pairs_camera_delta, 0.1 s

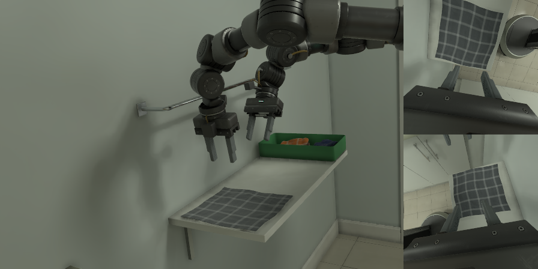R 173 5 1292, -23 93 -28, -82 -3 57, 49. L 57 60 1131, 21 91 36, 82 3 -57, 50. Base. Camera 1339, -12 -97 -23

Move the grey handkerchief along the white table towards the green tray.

R: position x=+1 y=+14 z=+3 | L: position x=+1 y=+14 z=+3 | base forward=+0 left=+0 turn_left=+0.0
